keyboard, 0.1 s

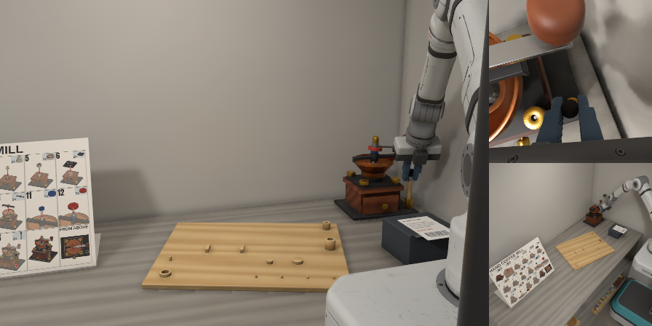R 440 381 1248, 2 89 45, 100 -1 -4, 16. Base. Camera 488, -1 26 97, 100 3 0

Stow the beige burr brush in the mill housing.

> f4 x7
